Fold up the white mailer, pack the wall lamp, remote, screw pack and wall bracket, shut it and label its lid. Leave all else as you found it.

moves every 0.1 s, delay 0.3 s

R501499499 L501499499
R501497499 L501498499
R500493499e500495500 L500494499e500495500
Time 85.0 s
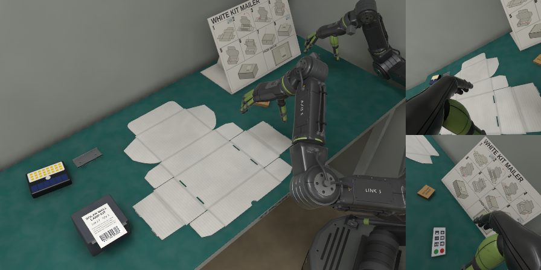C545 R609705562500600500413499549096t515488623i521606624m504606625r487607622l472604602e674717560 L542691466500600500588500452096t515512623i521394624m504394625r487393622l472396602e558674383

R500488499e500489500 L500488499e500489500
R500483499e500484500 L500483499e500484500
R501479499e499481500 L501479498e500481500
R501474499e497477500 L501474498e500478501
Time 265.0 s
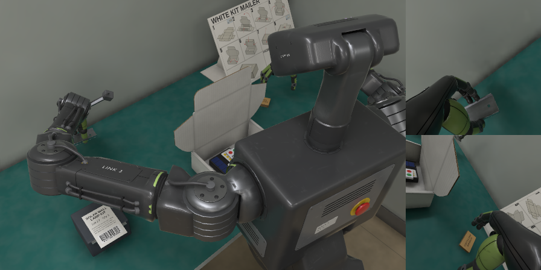C545 R562711526500600499402500522084t515497624i524596625m507596625r490540566l478539560e626678463 L399714466500600500562500422035t515482624i525434626m506431623r490457556l478458551e423643373

R499498499
Lt505480496m500502500
hold
hold
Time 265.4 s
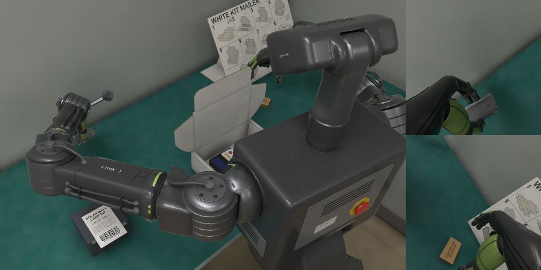C545 R553712537500600499405500531084t515497624i524596625m507596625r490540566l478539560e614676469 L399714466500600500562500422035t515482624i525434626m506431623r490457556l478458551e423643373

R499500500
hold
hold
hold
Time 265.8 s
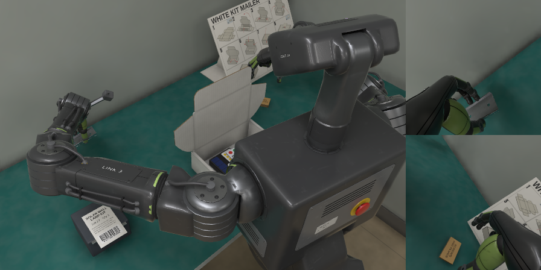C545 R553712537500600500405500532084t515497624i524596625m507596625r490540566l478539560e614677469 L399713466500600500562500422034t516482624i525434626m506433623r490457556l478458551e423643373

R500498499 L500498499t503480496i496518494m500499500
R498499499 L498498499 B499498500
R495499500 L496499500 B497496500
R494499500 L494499500 B496494500
R493498500 L493497500 B495493500
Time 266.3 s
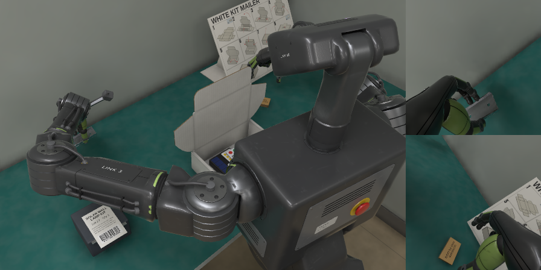C545 R553712537500600500405500532084t515497624i524596625m507596625r490540566l478539560e614677469 L399714466500600500562500422034t516482624i525434626m506433623r490457556l478458551e423643373

R490498500 L491498501 B494491500
R488499500 L488499501 B492490500
R487499501 L487498501 B492489500
R486499500 L487497501 B491488500
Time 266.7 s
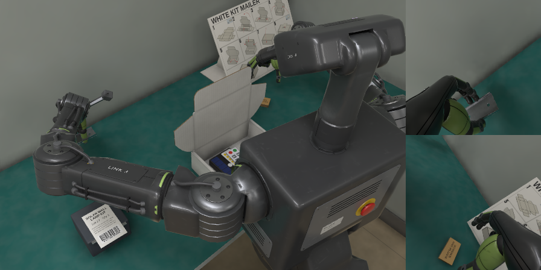C545 R553712537500600499405500532084t515497624i524596625m507596625r490540566l478539560e614677469 L399713466500600500562500422035t516482624i524433626m506432623r490457556l478458551e426644373

R486498501501500500500 L486498501500500501500 B491488500
R486499501 L485499501 B491488500
R486499501 L485498501 B491487500
R486499500 L486499501t502480496 B491488500
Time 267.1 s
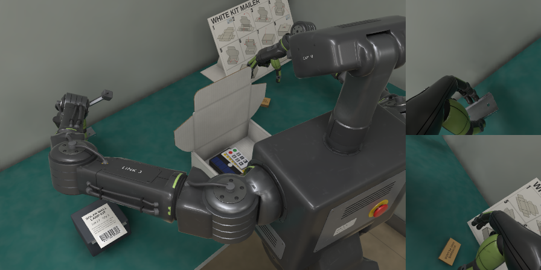C545 R553712537500600500405500532084t515497624i524596625m507596625r490540566l478539560e615676470 L399714466501600500562499422035t516482624i524433626m506432623r490457556l478458551e433645374

R488499500 L488498501501500501500 B492489500
R488498500 L488497500 B493490499
R489498500 L489499500 B494491500
R492499500 L492499501 B495493500
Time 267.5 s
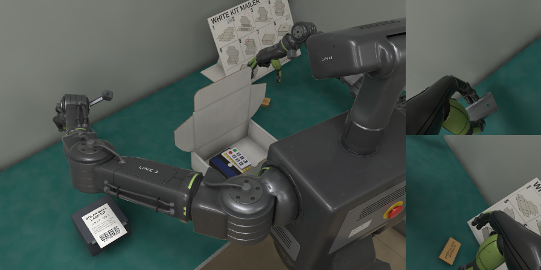C545 R553712537500600500405500532084t515497624i524596625m507596625r490540566l478539560e617675470 L399714466500600500562500422035t515482624i524433626m506432623r490457556l478458551e441647377

R494499500 L494498500 B496494500
R496498499 L496498499 B497496500
R498498499
hold
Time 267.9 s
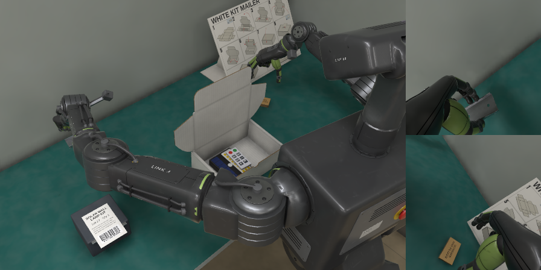C545 R553712537500600500405500532084t515497624i524596625m507596625r490540566l478539560e617674470 L399714466500600500562500422035t515482624i524433626m506431623r490457556l478458551e447649379

hold
hold
hold
hold
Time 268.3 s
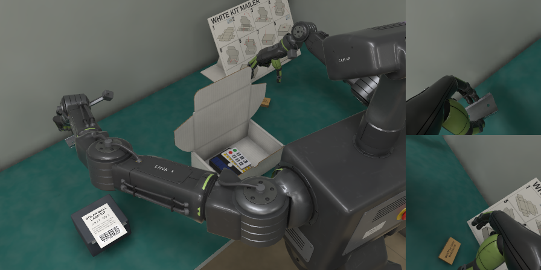C545 R553712537500600500405500532084t515497624i524596625m507596625r490540566l478539560e617674470 L399714466500600500562500422035t515482624i524433626m506431623r490457556l478458551e449649380

R501516498 L516497488500505500500
R500534497 L530497477500511500500
R499541496 L537496470500513500500
R499540497 L542496467500515499500
R499539498 L545497465500516499500e492493454
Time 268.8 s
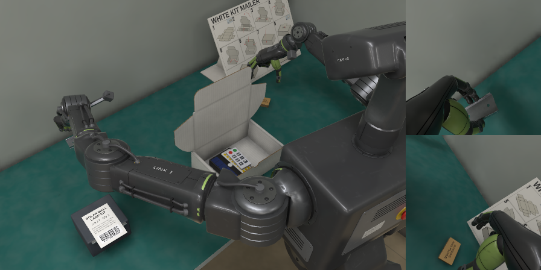C545 R553714537500600500405500532084t515497624i524596625m507596625r490540566l478539560e617675469 L401714465500600500560500420035t515482624i524433626m506431623r490457556l478458551e447648376

R500533499 L546496464500517499500e495494457
R501523499t500505500i500495500m500495500 L546496464500518499500e497495461
R502511498 L546498464500518499500
Rt500505500i500495500m500494501 L546496465500517499500
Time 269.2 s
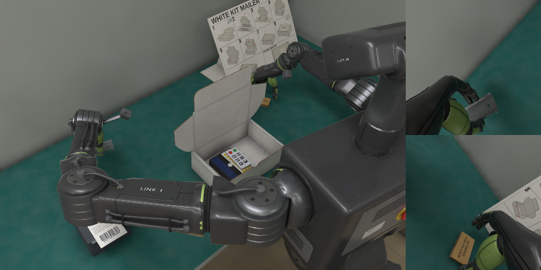C545 R552733536500600499405500532084t515497624i524596625m507596625r490540566l478539560e613680467 L417713451499600500541501409035t515482624i524433626m506431623r490457556l478458551e441645355

R503503498t500505500i500495500m500494501 L546495465500517499500
Rt500505500i500494500 L545497465500517499500
Rt500505500i500495500 L545497466500517499500t505480497m500501501
Rt500505500i500495500 L546497468499518499500
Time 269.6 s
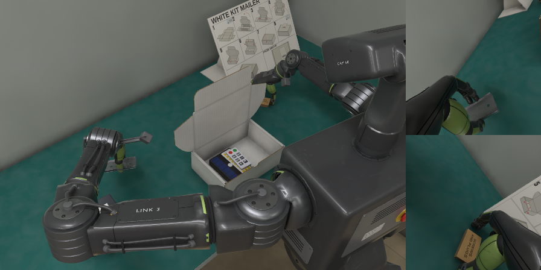C545 R552738536499600501405499532077t515502624i524592625m506595625r490540566l478539560e612682466 L436712435499600501516501401035t515482624i524433626m506431623r490457556l478458551e441643337

Rt500505500i500495500 L548497472499518499500
Rt500505500i500495500m500499500 L549497481500519499500e502497493
Rt500501500i500495500 L549498496500519500500
Ri500495500 L548499512500519500500
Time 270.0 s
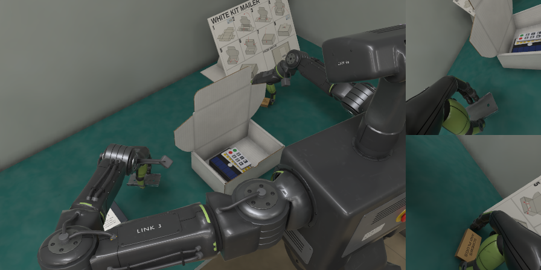C545 R551738536499600501405498532069t515505624i524585625m506594625r490540566l478539560e611682466 L455711421500600501491501400035t516482624i524433626m506432624r490457556l478458551e443644323

Ri500495500 L546501524499518499500t502480496
Ri500495500 L544501532500518499500
Ri500495500 L543501535500517500500e496503561
Ri500495500 L542501535500517500500e501502562
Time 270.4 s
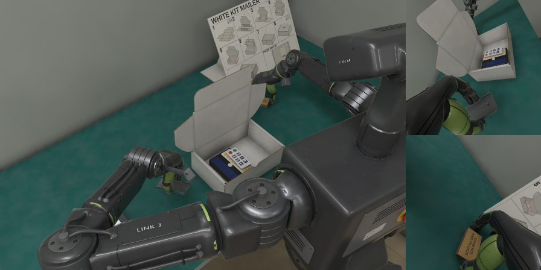C545 R552738536499600501405499532065t515507624i524582625m506593625r490540566l478539560e611681466 L473711417499600501467500406035t516482625i524433626m506432624r490457556l478458551e442643327

L542500535500517500500e506502561
R504502499t500508500i499497500m500497500l501500499 L542502535501516500500e511504559
R504499499t501516499i499493499m500492500r500501498l501501498 L540507533501515500500e515507555
R503487499t501524498i499489499m500488500r500500497l501500497 L533517527501513500500e517513546
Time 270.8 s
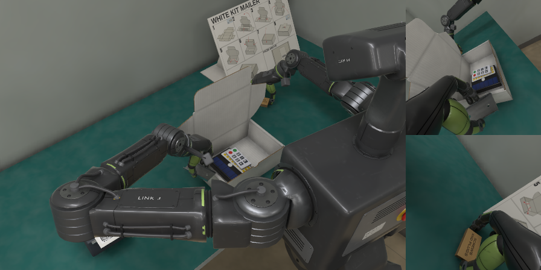C545 R551738536498600500405498532065t515506624i524580625m506592625r490540566l478539560e611681466 L495712433500600500440500420035t515482625i524433626m506432624r490457556l478458551e441645353

R502465499i499487498l501500497 L518533515501507500500e513520527
R500446499t502521498i498482498m500492499r500500497l501500497 L506542503e509524512
R500441498t503521497i498480497m500493498r500500497 L500536497e505519504
R500450498l500500498 L499522497t502488498i499511497e503513501
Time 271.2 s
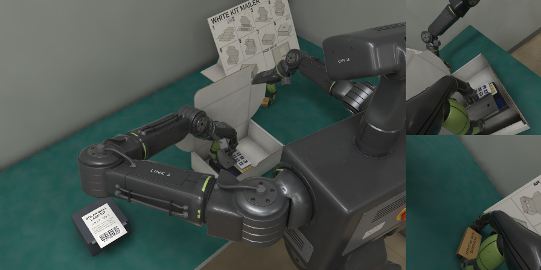C545 R552737536499600500405500532057t515512624i524581625m506585625r490540564l479539558e612681466 L512716448500600500423500436035t515482625i524433626m506432624r490457556l478458551e447648376

R500473498i498482497m499495499r500501497l500500498 L499509499t500498500i500502500
L500502499500500500500t500502500i500498500m500498500
Rr500501497l500501498 L500502499t500503500i500496500m500496500
Lt500506500i500488500m500491501r500501501l500501501
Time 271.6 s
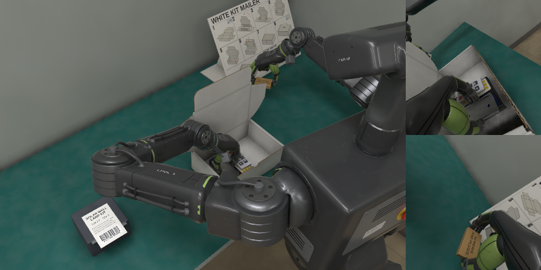C545 R552716536500600501405499532055t514512624i524581626m507582625r490540561l479539555e617675469 L513730449500600500422500437035t515482625i524433626m506432624r490457556l478458551e449656380

Lt500508500i500483500m500490501r500500503
Rr500501498l500501499 Lt500504500i499482499m500492501r500501504l501502505
Lt500499500i499487499r500501503l501501504
Li500495499m500497500r500502506
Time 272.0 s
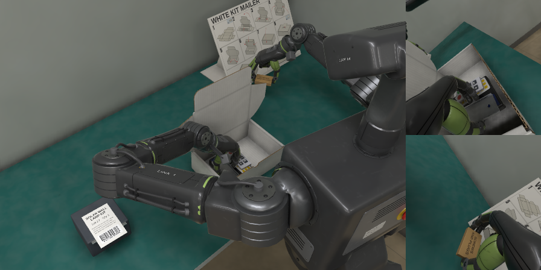C545 R552713536500600500405500532055t514512624i524580625m506582624r490541558l478540553e617675469 L513732449500600500422500437043t515486625i524430625m506427624r490457556l478459551e450656380

Rr500502499l500501499 Li501503501m500497501l500500502
Li501506501m500497501r500501504
Lm500497501r500500502l500500502
Lr500500502
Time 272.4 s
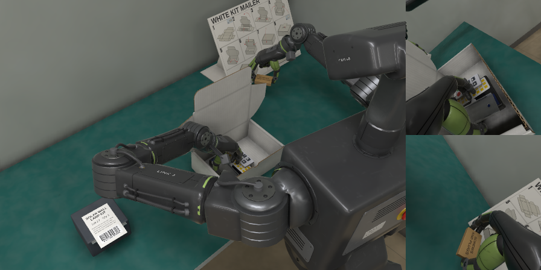C545 R552713536500600500405500532055t514512624i524580625m506582624r490542556l478541552e617675470 L513732449500600500422500437058t515490625i523413625m506421625r490458560l478461555e450656380

Lm500497501l501500502
L500495499m500497501
L500483499
L500469499m500499500l500500501
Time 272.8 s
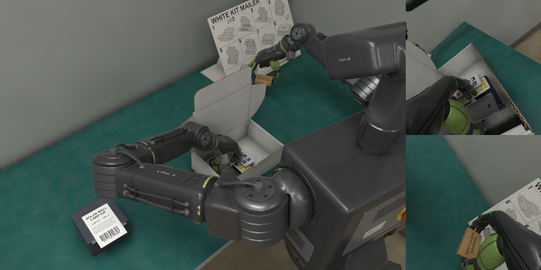C545 R552713536500600500405500532055t514512624i524580625m506582624r490543556l478542551e617675469 L513732449500600500422500437055t515488625i524418626m506419625r490459566l478460558e450656379

L499459497m500501500
L493459491500497500500t500506500i500494500m500495500
L482472478500492500500e487481471
L473486467499487500500
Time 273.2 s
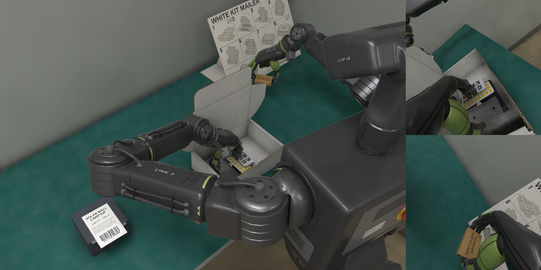C545 R552713536500600500405500532055t514512624i524580625m506582624r490543556l478542551e617675470 L513723449500600500422500437056t515488625i524418626m506417626r490459566l479461559e448653378

L469495462499485500500
L468498461500485500500
L469499461500486500500
L469499462499486500500
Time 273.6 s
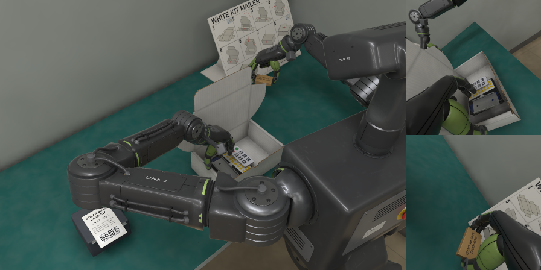C545 R552713536500600500405500532055t514512624i524580625m506582624r490543556l478542551e617675469 L504712439500600500432500427066t515494625i524413626m506412626r490459566l479461559e443645366

Rt504523497 L469499463499485500500
L469499463500485500500
L469499462500485500500
L474499468500487500500
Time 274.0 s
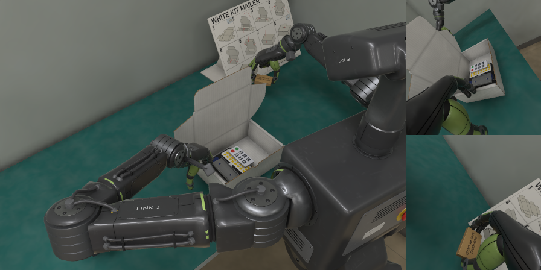C545 R552713536500600500405500532055t514512624i524580625m506582624r490543556l478542551e617675470 L489712422500600500450500413067t515494625i524412626m506412626r490459566l479461559e440645340

L486499483
hold
L500500501499500500500
hold
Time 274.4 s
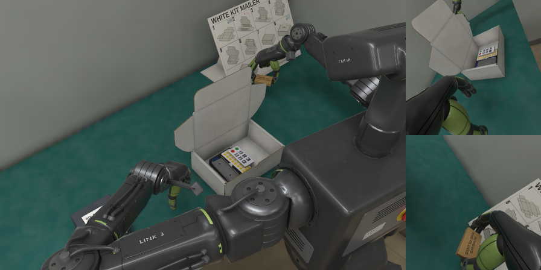C545 R552713536500600500405500532055t515511625i524581625m506582624r490543556l478542551e617675470 L477712407500600501469501405067t515494625i524412626m506412626r490459566l479461559e446643316

hold
hold
R502497498 L502498499
hold
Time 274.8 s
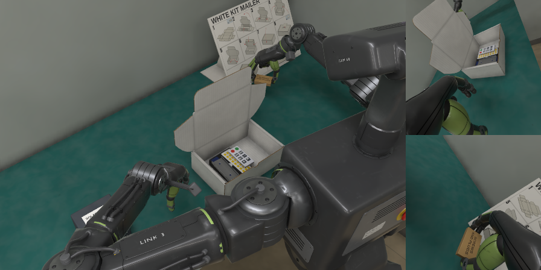C545 R552713536500600500405500532055t515511625i524581625m506582624r490543556l478542551e617675470 L476713407501600500469500405067t515494625i524412626m506412626r490459566l479461559e446643315

R502499499
hold
Rt502523496m501496500 L501499499
R501498499
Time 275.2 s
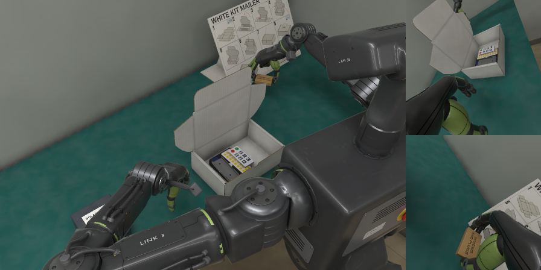C545 R552712536500600500405500532055t515511625i524581625m506582624r490543556l478542551e617675470 L477712407501600500469500405067t515494625i524412626m506412626r490459566l479461559e446643315

R511498488500502500500
R525497472500504500500
R534497461500505501500
R536496458499505501500
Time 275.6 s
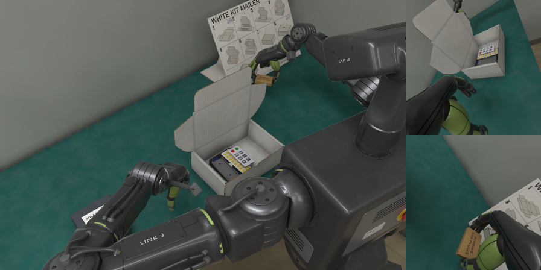C545 R552712536500600500405500532055t515512624i524581625m507582625r490543556l478542551e617675469 L477712407501600500469500405067t515494625i524412626m506412626r490459566l479461559e446643315

R536496457499506500500
R534496457499506500500
R525496454499507500500
R513497450500509500500
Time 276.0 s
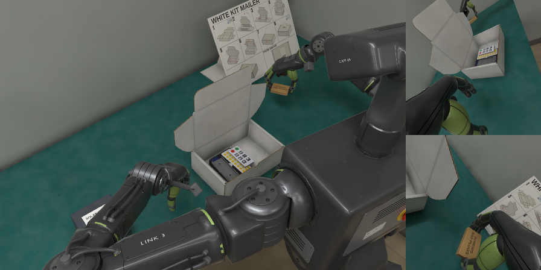C545 R567711519500600501408500539055t515512624i524581625m507582625r490543556l478542551e638682462 L477712407501600500469500405067t515494625i524412626m506412626r490459566l479461559e446643315

R494499450501511499500
R476500455501512498500
R463500460501513498500
R457500464502512498500
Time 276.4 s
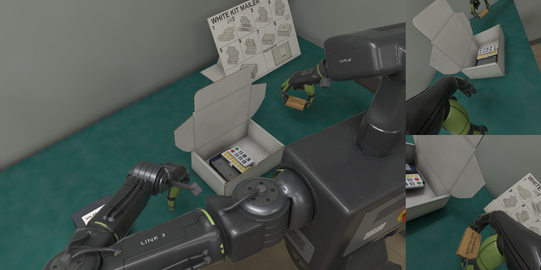C545 R575710498501600502414500550055t515512624i524581625m507582625r490543556l478542551e658682451 L477712407500600500469500405067t515494625i524412626m506412626r490459566l479461559e446643315

R455500466502512498500
R456500467502512498500
R457502467503512498500
R458505467503511498500
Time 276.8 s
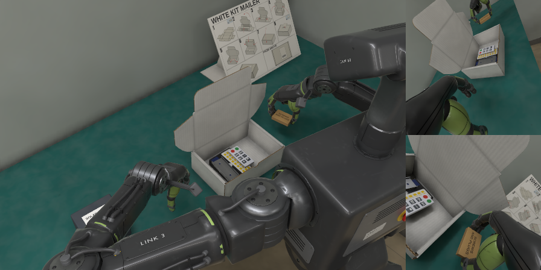C545 R559711482504600504425500566055t515512624i524581625m507582625r490543556l478542551e647691451 L477713407500600500469500405067t515494625i524412626m506412626r490459566l479461559e446643315

R468518474502508498500
R483537484501505499500e488513486
R494545493
R500542497t504522497m499495499
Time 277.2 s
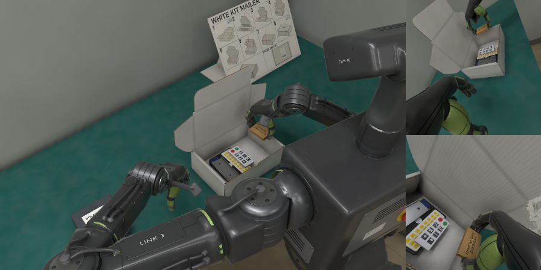C545 R540713468507600506437500578055t515512624i524581625m507582625r490543556l478542551e622700451 L476713407501600500469500405067t515494625i524412626m506412626r490459566l479461559e446643315

R501534499
R501526499t504521497
R501516499t501510499i499492499m500498500
R502506500t499500500i500501500m501501500
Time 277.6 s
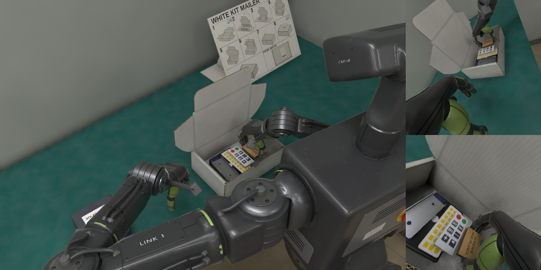C545 R537732465508599506440500580055t515512624i524581625m506582625r490543556l478542551e621705445 L477712407500600500469500405067t515494625i524412626m506412626r490459566l479461559e446643315

R502501500t499498500i500503500m501503500
Rt499497500i500505500m500505500
Rt500491500i500511500m500509500r500498502l500499502
Rt500491500i500513500m500507500r500499504l500499503
